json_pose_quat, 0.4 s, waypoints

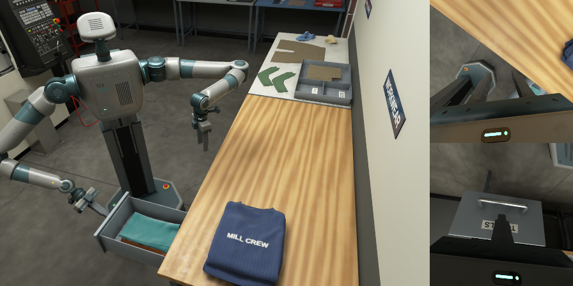R 414 -209 732, 54 54 -64, -70 71 0, 0. L 419 332 1008, 0 1 -100, 100 0 0, 59. Base. Camera 1465 -92 1941, -70 33 -63, 44 90 -2
{"right": {"position": [0.414, -0.209, 0.732], "rotation": [0.391, -0.346, 0.838, 0.161], "gripper": 0.000}, "left": {"position": [0.419, 0.332, 1.008], "rotation": [0.001, -0.707, -0.708, -0.003], "gripper": 0.059}, "base": [0.000, 0.000, 0.000]}

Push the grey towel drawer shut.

{"right": {"position": [0.424, -0.200, 0.732]}}
